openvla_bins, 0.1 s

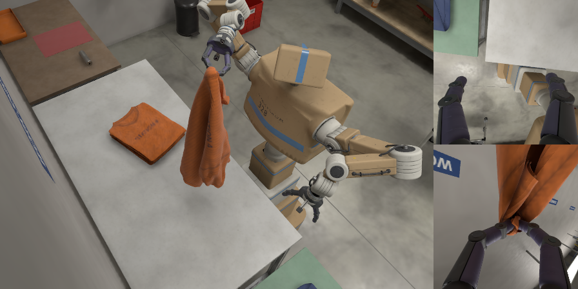R -22 -237 1099, -33 82 -46, 92 38 4, 1, tips 0 6 142, 0 24 145. L 320 240 1332, -14 47 87, -73 -64 23, 126, tips 0 75 146, 0 -74 147. Base. Camera 1558, 3 -58 -82

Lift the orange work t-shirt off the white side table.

128 128 128 128 128 128 0 128 128 128 128 128 128 118 124 137 151 105 115 255 128 128 128 128 128 128 128 128 128
